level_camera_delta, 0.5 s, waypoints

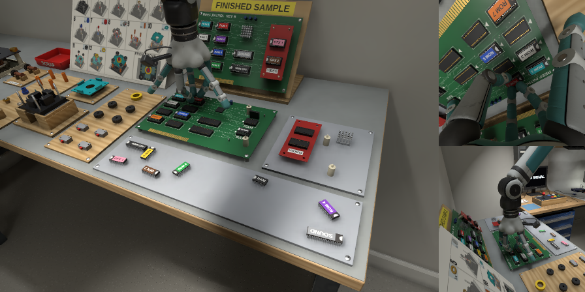R -94 369 658, 0 100 0, 45 0 89, 15, tips 0 -15 146, 110 -36 132, 9 13 146, -9 13 146, -112 -36 130. Camera 406, -5 64 77, 100 7 0

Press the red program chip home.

R498508497500500500496t500502499i499500500m499498499r501499499l506502505
